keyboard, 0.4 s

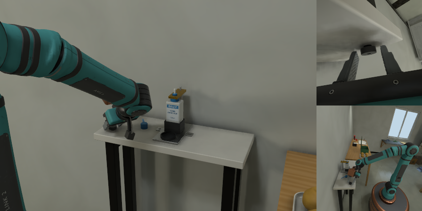R -167 486 1101, -44 64 62, -82 0 -58, 45. Camera 506, 0 35 94, 100 1 0

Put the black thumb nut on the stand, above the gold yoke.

> f1 s1 x22
